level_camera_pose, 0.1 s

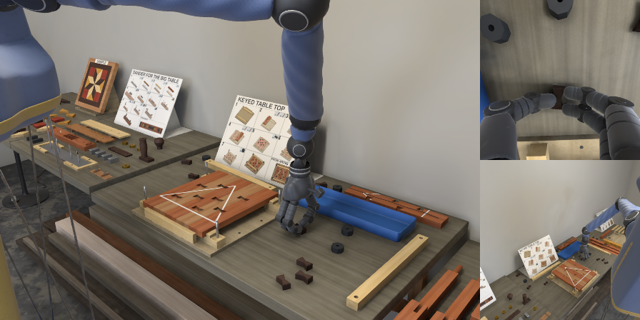R 163 709 1204, 1 100 0, -77 0 -64, 10, tips 0 -18 159, 15 15 160, -15 15 160. Base. Camera 724, -1 37 93, 100 2 0
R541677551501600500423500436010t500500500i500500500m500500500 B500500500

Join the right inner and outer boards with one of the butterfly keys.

R541677551501600500423500436000t500510494i500492496m500493496
